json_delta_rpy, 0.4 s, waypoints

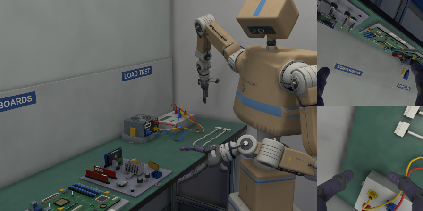R 50 -706 189, -18 -33 -93, 41 83 -37, 53, tips 0 -35 146, 0 34 146. L 440 215 188, 83 -43 -35, 27 87 -42, 126, tips 0 75 146, 0 -74 147. Base. Camera 725 1308 689, -18 -95 -25, -98 19 -2

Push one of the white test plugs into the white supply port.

{"right": {"position": {"x": -15.7, "y": 23.9, "z": -19.0}, "rotation": {"roll": -3.3, "pitch": -9.8, "yaw": -33.1}, "thumb": {"thumb_x": 0.0, "thumb_y": -0.1, "thumb_z": 0.0}, "index": {"index_x": 0.0, "index_y": 0.1, "index_z": -0.1}}, "left": {"position": {"x": 0.2, "y": -0.3, "z": 0.1}}}
